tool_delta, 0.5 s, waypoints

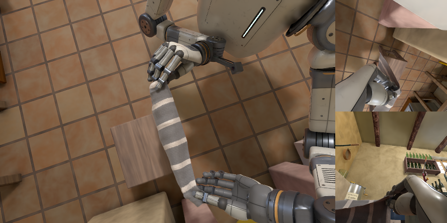R -25 398 130, -68 11 -73, -34 -92 18, 0, tips 16 47 123, 26 54 127, 6 43 124, -13 47 122, -28 49 109. L 64 400 -118, -97 21 15, -18 -97 14, 0, tips 14 -41 125, 23 -50 126, 4 -50 125, -12 -47 122, -28 -49 109. Camera 977, -1 99 16, 100 1 0

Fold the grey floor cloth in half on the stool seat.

R467498557500500500500t503528485i493480491m499495497r500500500l500500500 L528489559500499500500t505467484i496519491m501508496r500499500l500501500
